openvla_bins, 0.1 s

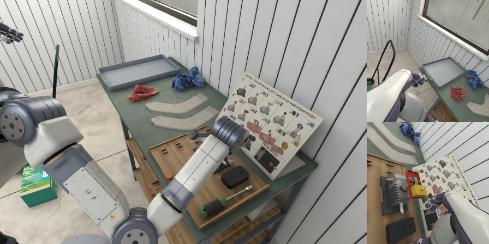R 169 102 754, 23 74 63, 25 -67 69, 69, tips 15 5 125, 24 88 125, 6 88 125, -10 40 66, -22 40 59. L -705 -350 911, 77 45 46, 19 53 -82, 96, tips 15 12 123, 21 -106 124, 4 -106 125, -13 -107 122, -28 -104 102. Camera 739, 0 -78 -63

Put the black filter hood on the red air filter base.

128 140 137 126 112 107 181 128 128 128 128 128 128 128 128 128 128 128 128 128 128 128 128 128 128 128 128 128 255 128 128 128 128 128 128 128 128 128 128 128 128 128 128 128
